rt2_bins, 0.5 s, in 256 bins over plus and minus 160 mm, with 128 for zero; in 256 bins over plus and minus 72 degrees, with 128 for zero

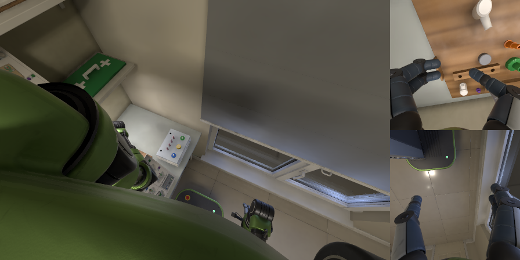R 152 -219 119, 11 0 -99, 99 0 11, 126, tips 0 -75 146, 12 74 147, -12 74 147. L 193 593 120, 0 -1 -100, -94 34 0, 47, tips 0 33 130, 12 -32 131, -12 -32 131. Base. Head 25 62. Camera 89 28 1040, 43 20 -88, 42 -91 0

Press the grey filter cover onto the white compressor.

0 128 128 128 128 128 128 0 128 128 128 128 128 128 128 128 128 76 156 101 128 127 137 159 128 128 128 128 128 128 128 128 128 128 128 128 128 128
